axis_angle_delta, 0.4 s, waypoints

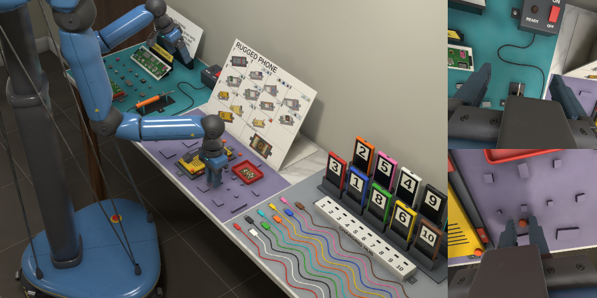R 433 -281 822, 0 0 -100, 45 -90 0, 22. L 402 269 967, 34 6 -94, 45 -89 11, 94. Base. Camera 189 -1775 2235, 14 75 -65, 98 -18 0

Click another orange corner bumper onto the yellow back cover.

right position: 0.0 0.0 -0.7; rotation: -0.18 -0.98 -0.08 0.1
left position: 0.0 0.0 0.0
base: 0.0 0.0 0.0
